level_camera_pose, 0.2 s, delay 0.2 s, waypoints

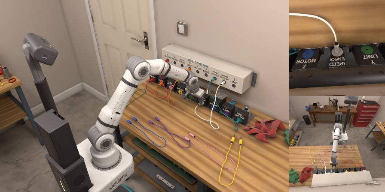R 240 1048 1349, 26 93 26, -70 0 71, 30. Base. Camera 1110, -5 59 81, 100 9 0
R560762587526593526430500571030 B500500500

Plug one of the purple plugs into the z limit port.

R558750586526593526430500572030
